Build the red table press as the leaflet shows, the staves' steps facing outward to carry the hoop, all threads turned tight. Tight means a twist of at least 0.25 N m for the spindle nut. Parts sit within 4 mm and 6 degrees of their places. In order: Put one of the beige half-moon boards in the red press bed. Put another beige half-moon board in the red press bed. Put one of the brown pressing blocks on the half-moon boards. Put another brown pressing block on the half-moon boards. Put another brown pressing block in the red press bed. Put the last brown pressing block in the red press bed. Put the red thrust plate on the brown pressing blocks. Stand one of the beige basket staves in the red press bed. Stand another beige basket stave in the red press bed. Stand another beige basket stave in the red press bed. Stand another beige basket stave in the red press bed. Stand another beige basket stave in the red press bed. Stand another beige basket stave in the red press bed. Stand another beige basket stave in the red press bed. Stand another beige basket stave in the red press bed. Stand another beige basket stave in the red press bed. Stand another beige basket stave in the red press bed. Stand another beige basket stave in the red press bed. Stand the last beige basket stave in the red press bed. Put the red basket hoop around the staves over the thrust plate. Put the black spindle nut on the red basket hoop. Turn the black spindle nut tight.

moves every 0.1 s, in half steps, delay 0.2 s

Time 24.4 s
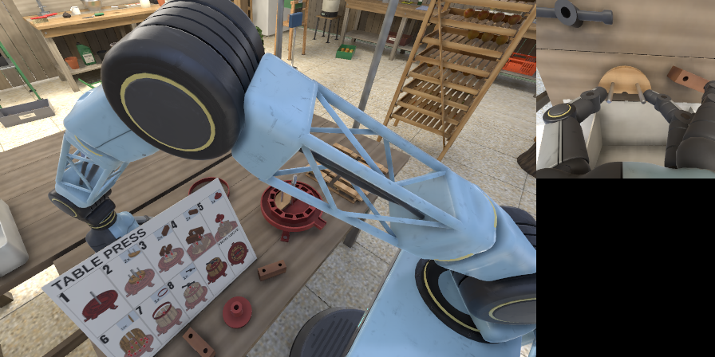C544 R403667342502600502568497573059t500457676i530624657m500540678r470624657e483523309

Ri500493506r500493506
Rt500506499i500492506m500493499r500492506
Ri500492506m500493499r500492506
Ri500492506r500492506
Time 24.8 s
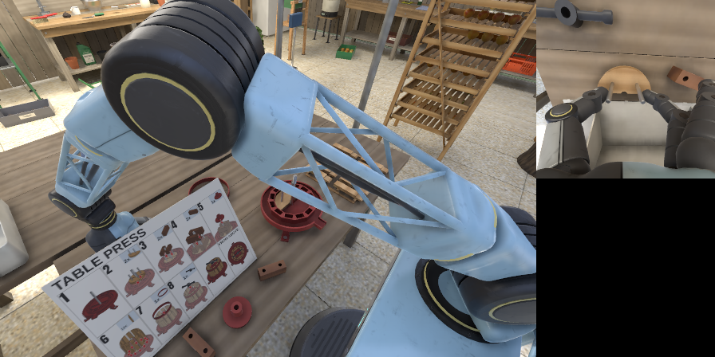C544 R403667342502600502568497573056t500459676i530617664m500538678r470617664e483523309

R502492501i500492505r500492505
R502476501
R506456506
R515436518499500502500i500496502m500492499r500496502
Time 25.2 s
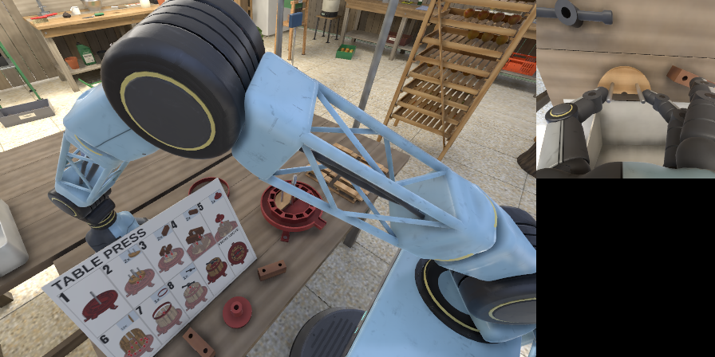C544 R403665342502600502568497573055t500459676i530607671m500538678r470607671e484521309

R527416534499498502500i500495503r500495503
R538398547
R546390549498496499500
R548390550498492499500
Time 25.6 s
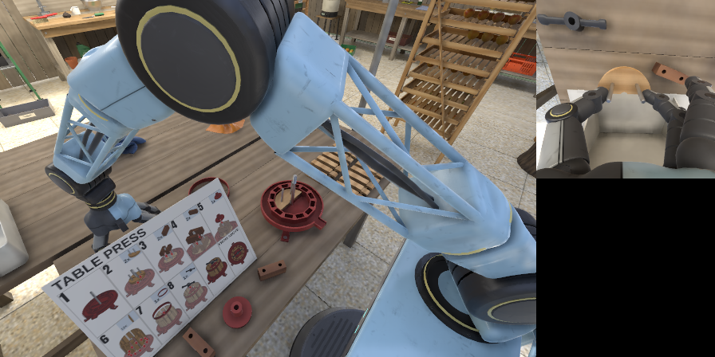C544 R409648348501600502568498574055t500459676i530602673m500538678r470602673e493509311

R549392551498490499500
R552392550498488499500
R557394550498482499500
R563396547498476499500
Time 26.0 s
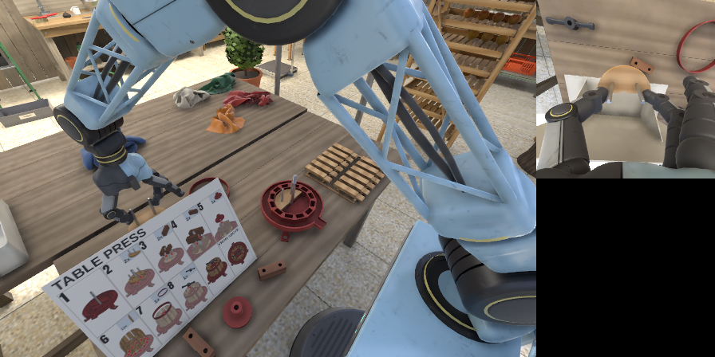C544 R419624359500600501562499578055t500459676i530601674m500538678r470601674e507494315

R569402544498468499500
R579408540498458499500
R588422536498446499500
R596440529499434497500
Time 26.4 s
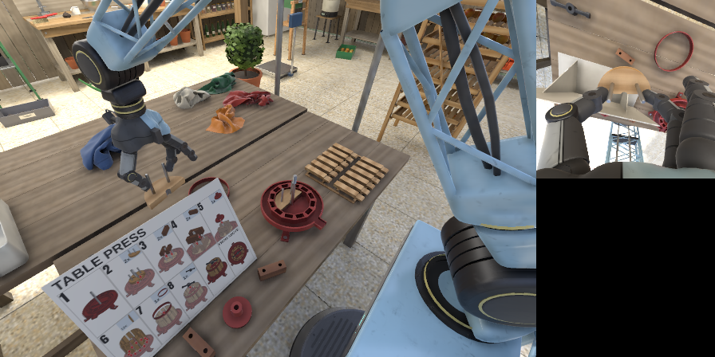C544 R434603369499600500541500591055t500459676i530601674m500538678r470601674e525482318

R597458523499428497500
R596476517499428497500
R595490514498430499500
R593502514498430499500
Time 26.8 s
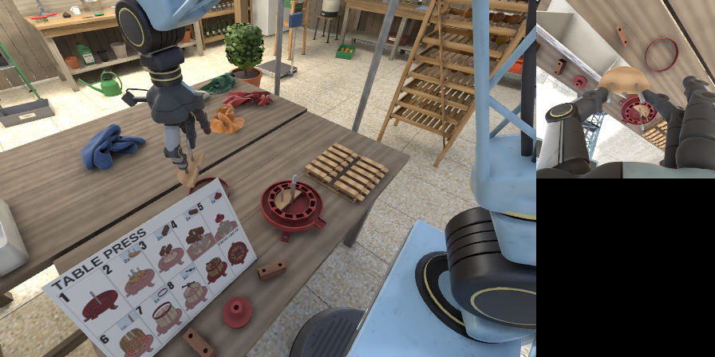C544 R456593374500600500490500599055t500459676i530601674m500538678r470601674e543472319

R592512515501430498500
R591518514501430498500
R590524512499432497500
R588530511498434499500
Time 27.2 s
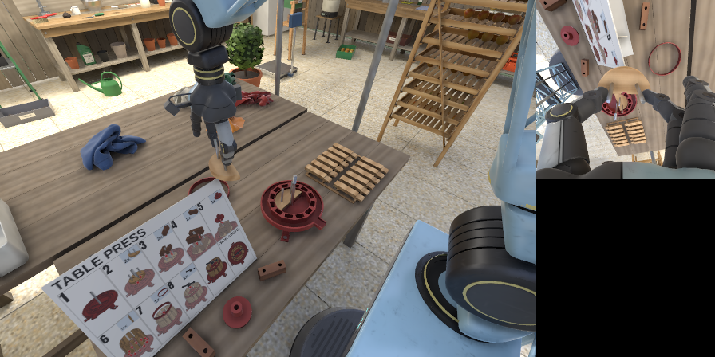C544 R476595377500600500440500580055t500459676i530601674m500538678r470601674e557468318

R588536511500434500500
R587540508500434500500
R584542506500434500500
R581544507500436500500
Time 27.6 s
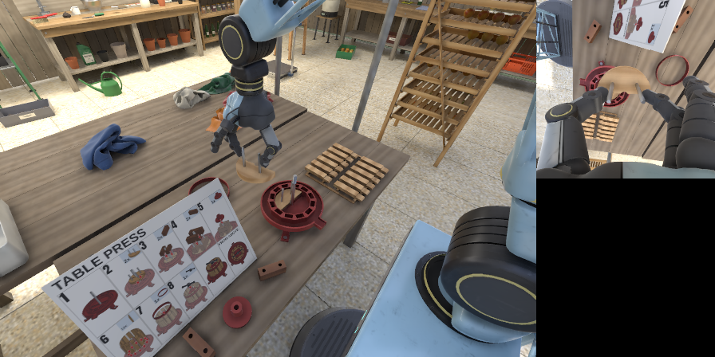C544 R495603379499600500409499541055t500459676i530601674m500538678r470601674e565466318

R579548506500438500500
R577550506500438500500
R574552507500438500500
R571554508500438500500
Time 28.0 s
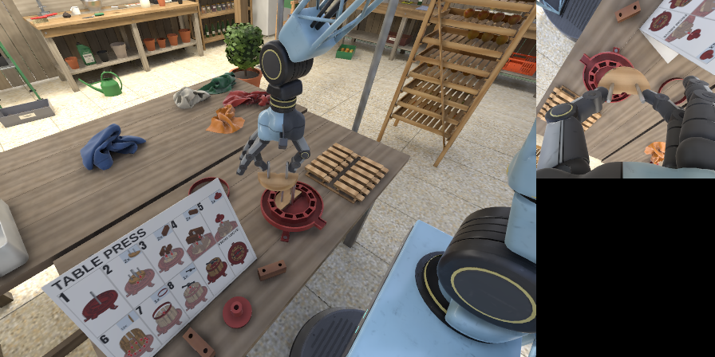C544 R512614381498600499400498494055t500459676i530601674m500538678r470601674e570465319

R570558510500438500500
R566568514500438500500
R561580518500438500500
R538584526500448500500
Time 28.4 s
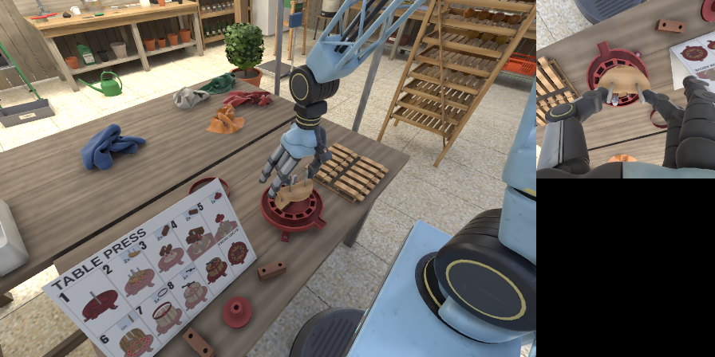C544 R528627383498600498414497449055t500459676i530601674m500538678r470601674e570467327

R507578532500468500500
R487558527500486500500
R485536519502496501500
R491518508
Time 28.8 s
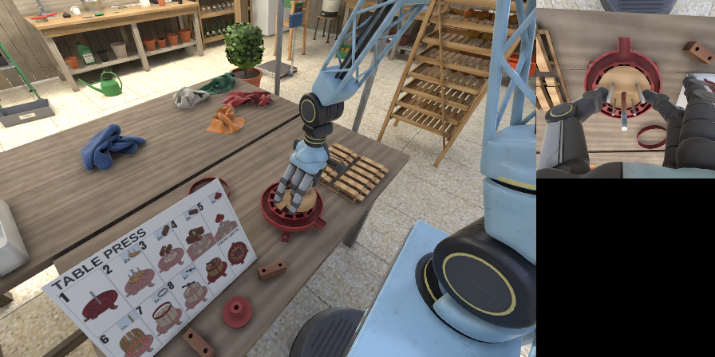C544 R531644389498600497431496428055t500459676i530601674m500538678r470601674e565474345

R495506504
R498500503500500500500
hold
hold
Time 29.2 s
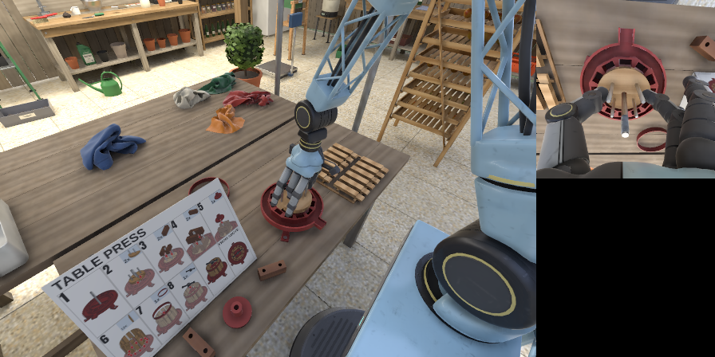C544 R530647391498600497431497427055t500459676i530601674m500538678r470601674e563476348

hold
hold
R500500500
hold
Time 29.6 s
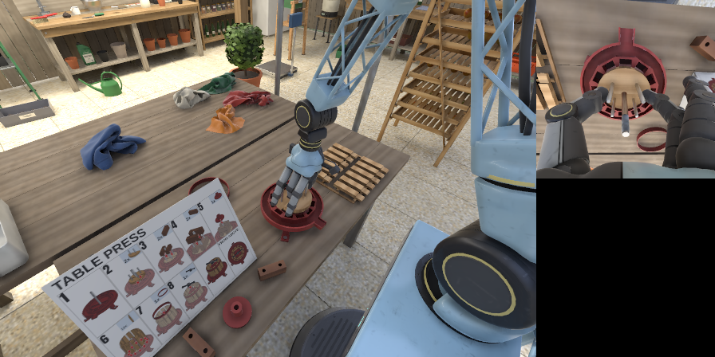C544 R530647391498600497431496427055t500459676i530601674m500538678r470601674e563476348

hold
hold
R496500503
R493500505498500499500
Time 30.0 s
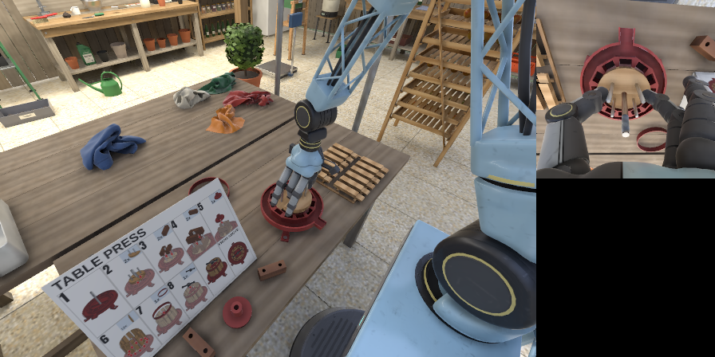C544 R530647391498600497431496427055t500459676i530601674m500538678r470601674e563476348

R493500508496500500500
R494500506
R498504503
R497508501
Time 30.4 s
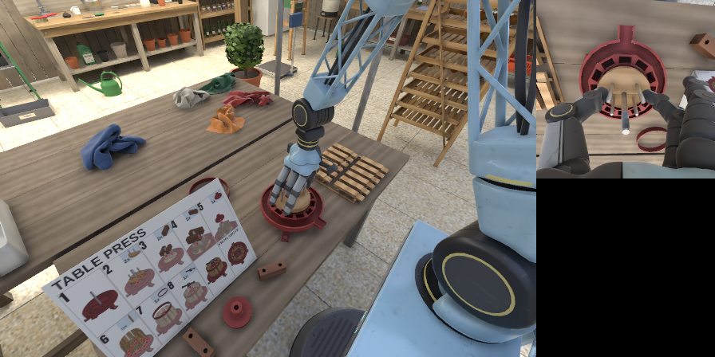C544 R528647392498600495431495427055t500459676i530601674m500538678r470601674e563477350

R498508499
R500506500
R500506500
R500508500
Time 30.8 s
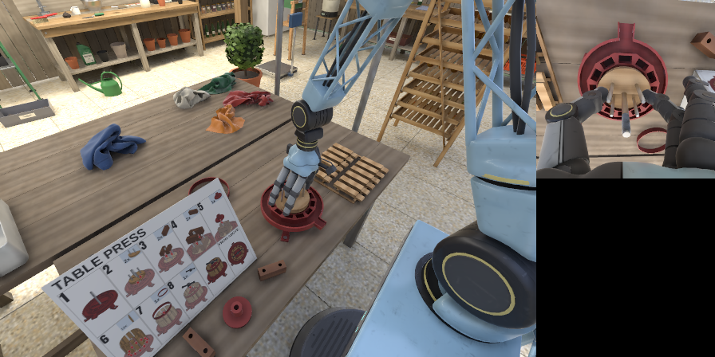C544 R528649392498600495431495427055t500459676i530601674m500538678r470601674e562478351

R501508498
R501508498
R501514498
R500518500
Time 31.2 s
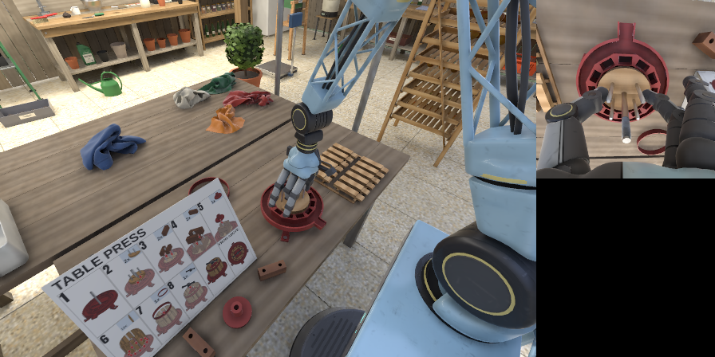C544 R528651392498600495431495428055t500459676i530601674m500538678r470601674e561479353

R500518500
R500514500
R500508500
hold
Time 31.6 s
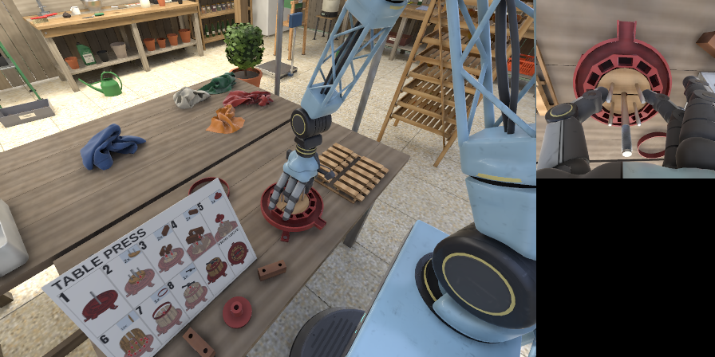C544 R528655392498600495431495428055t500459676i530601674m500538678r470601674e560481356

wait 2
Rt500502500m500496499
Rt500499500m500499500
Rm500501500
Rt500499500
Rt500499500m500501500
R500498500t500499500m500501500
R500490500t500495500i500502499m500506500r500502499
R500478500t500492500i500512492m500508500r500512492
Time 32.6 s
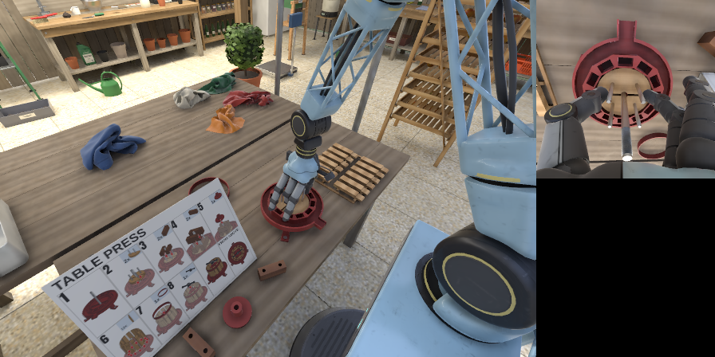C544 R528655392498600495431495428059t500458676i530601674m500540678r470601674e559481356

R500460500t500493500i500516490r500516490
R500448500t500496500i500516489r500516489
R500464500i500512491r500512491
R500488500
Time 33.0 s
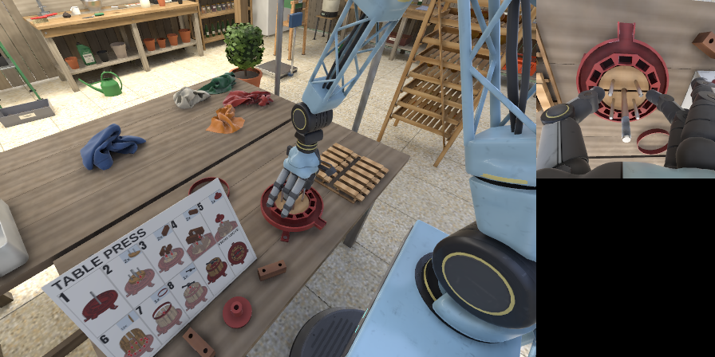C544 R528647392498600495431495427073t500451676i530617664m500547678r470617664e563477350

R499500502498500499500i500505496r500505496
Ri500504497r500503497
hold
R501500498500502500500t500498500m500502500r500503497
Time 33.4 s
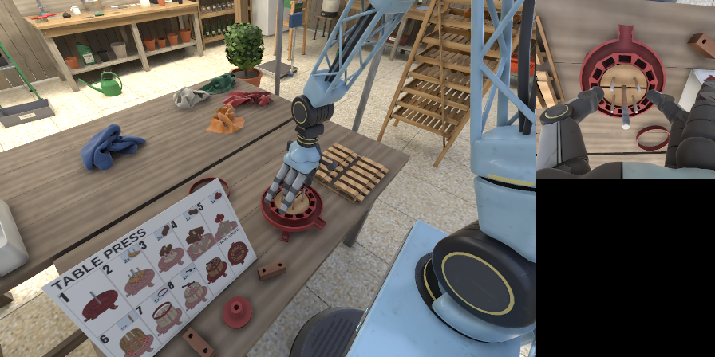C544 R528645392498600495431495427073t500451676i530623659m500547678r470622659e564476349

R501496498500516500500t500495500m500505500r500505496
R500490496503534499500t500491500m500508500
R496482491504556497500t500490500m500509500r500503497
R493478484504572497500m500507500
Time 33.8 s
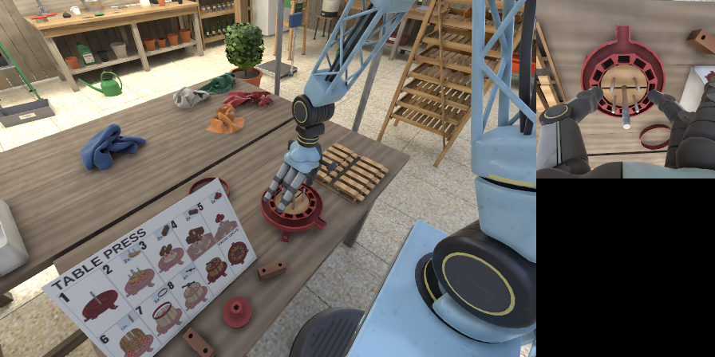C544 R528644392498600496423496437081t500447676i530624657m500552678r470624658e563475347

R486480476504576497500
R481484469502574497500
R474486465502572497500
R468488459502570497500
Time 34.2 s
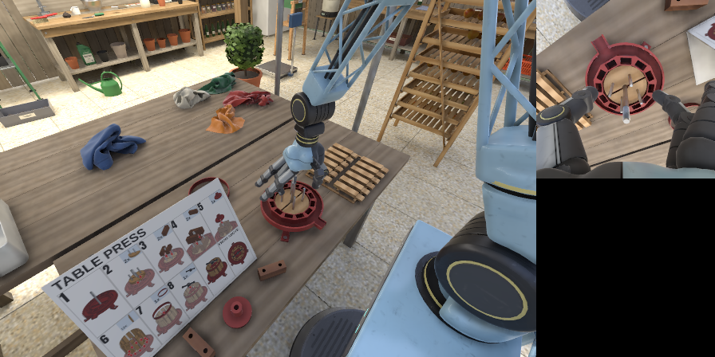C544 R526640387499600499401498488095t500440676i530624657m500558678r470625657e559472336

R466492451501570498500e467496452
R463498447500572500500e469498453
R463502443500574500500
R464506441500572500500
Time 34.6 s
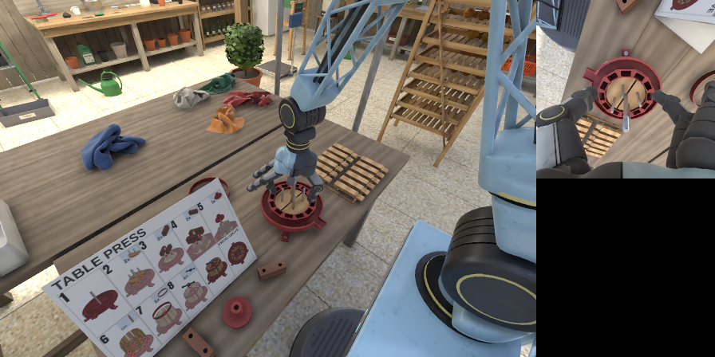C544 R518638377500600500409500541095t500440676i530624657m500558678r470625657e552471326

R466512437500574500500
R471520438500576500500
R475524438500576500500
R481528441501580498500
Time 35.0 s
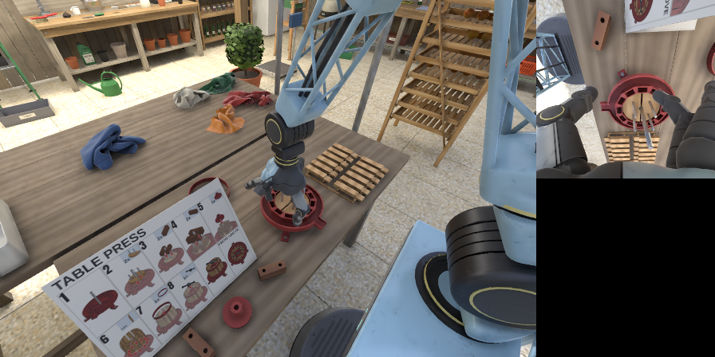C544 R511641363500600500446500584095t500440676i530624657m500558678r470625657e545472317

R485532446502582497500
R486534451500586496500
R489534455499590493500
R491534458499592493500
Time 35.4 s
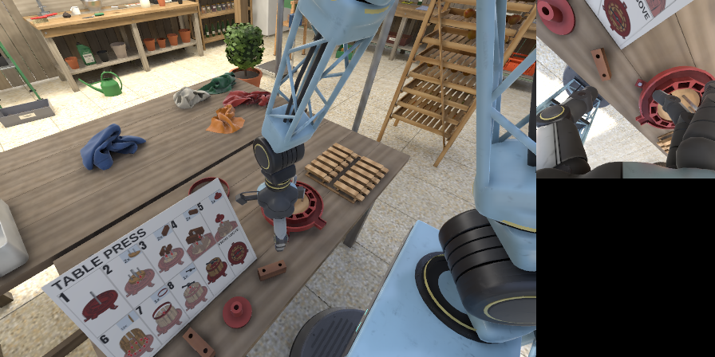C544 R507649350504600500515500599095t500440676i530624657m500558678r470625657e534475308

R493536459498594492500
R495540465495594493500e437538474
R494544469494590494500e439540486
R494544474496574495500e448536503
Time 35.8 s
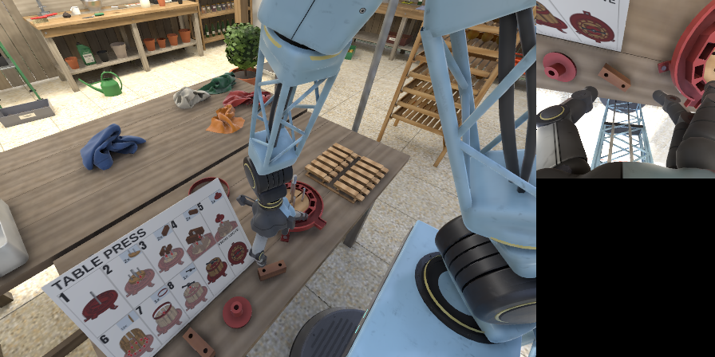C544 R506656342508599494571499571095t500440676i530624657m500558678r470625657e520483300

R498542483497552496500e459532516
R500536491497528498500e469526522
R502530497e480520523
R500518500499500502500e488510516
